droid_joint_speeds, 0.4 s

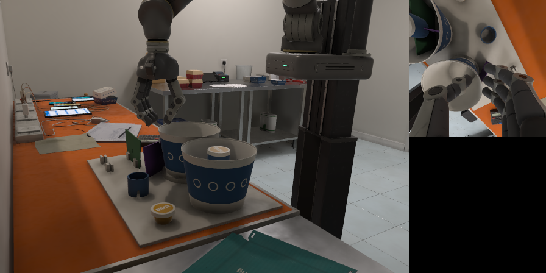R joints -43 49 -34 93 18 58 5, 617 195 201, -1 0 -100, 91 -42 -1, 24, tips 0 -25 176, 30 23 178, 0 23 178, -30 22 178. Torso joints 946. Base. Camera 759 1104 398, -28 -92 -27, -96 29 3

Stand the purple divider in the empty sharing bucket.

[-0.06, 0.56, -0.25, -0.76, -0.37, 0.71, 0.64, 0.84, 0.000, 0.000, 0.000, 0.000, 0.000, 0.000, 0.000, 0.000, 0.000, 0.000, 0.000, 0.000, 0.000, 0.000, 0.000, 0.000]
